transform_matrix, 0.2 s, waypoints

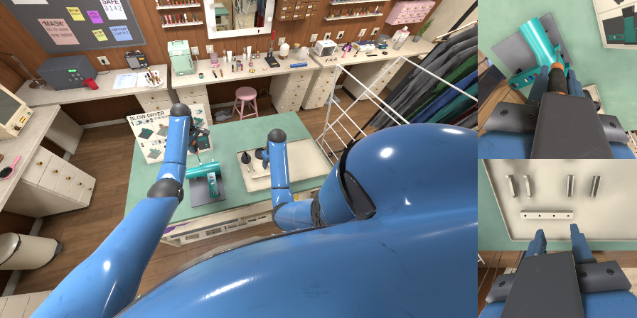R 440 -370 122, 0 0 -100, 0 -100 0, 42. L 638 -34 221, 0 0 -100, 68 -74 0, 30. Base. Camera 94 -30 860, 50 -23 -83, -42 -91 0
right matrix: 1.000 0.001 0.001 0.440 0.001 -1.000 -0.001 -0.370 0.001 0.001 -1.000 0.122; gripper: 0.042
left matrix: 0.738 0.675 -0.002 0.638 0.675 -0.738 -0.001 -0.034 -0.003 -0.001 -1.000 0.221; gripper: 0.030
base: 0.000 0.000 0.000

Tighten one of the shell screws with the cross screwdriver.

right matrix: 1.000 0.001 0.000 0.441 0.001 -1.000 -0.001 -0.370 0.000 0.001 -1.000 0.122
left matrix: 0.966 0.258 -0.003 0.638 0.258 -0.966 0.000 -0.035 -0.003 -0.001 -1.000 0.219; gripper: 0.000
